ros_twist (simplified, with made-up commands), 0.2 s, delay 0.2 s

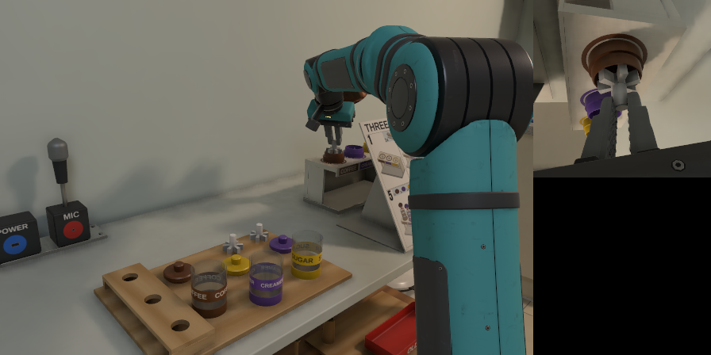R 568 -704 1005, 10 -57 -82, 99 17 0, 12. Camera 114 316 1249, 52 -79 -31, -83 -56 2

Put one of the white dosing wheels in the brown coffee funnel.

twist: {linear: {x: 0.001, y: -0.003, z: -0.023}, angular: {x: 0.00, y: 0.00, z: 0.00}}
gripper: {position: 0.000}
